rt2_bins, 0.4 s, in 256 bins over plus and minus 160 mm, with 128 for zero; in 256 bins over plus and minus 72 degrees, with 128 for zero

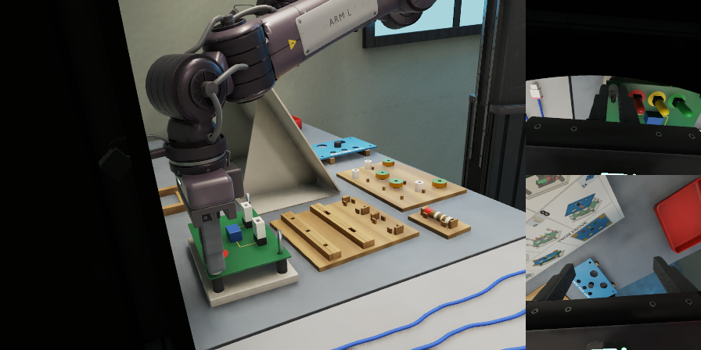R 429 -111 212, 0 0 -100, 0 -100 0, 110. L 462 536 62, 0 0 -100, 44 -90 0, 14. Base. Camera 334 938 322, 13 -93 -36, -99 -10 -9

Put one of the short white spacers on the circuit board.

0 128 128 128 128 128 128 0 128 128 128 128 128 128 188 128 128 128
